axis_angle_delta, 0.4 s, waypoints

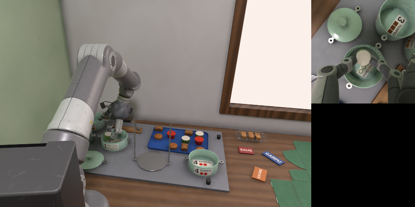R 700 -66 88, -13 36 -93, 95 33 0, 33, tips 0 -29 176, 30 123 159, 0 27 178, -30 123 159. Base. Camera -344 -183 777, 89 -9 -45, -9 -100 1

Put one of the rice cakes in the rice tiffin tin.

position: -0.2 0.1 -3.6; rotation: 0.23 -0.88 -0.41 0.2; gripper: 3.2; thumb: 0.0 -0.2 0.0; index: 0.0 0.1 -0.1; middle: 0.0 0.1 0.0; ring: 0.0 0.1 -0.1
base: 0.0 0.0 0.0
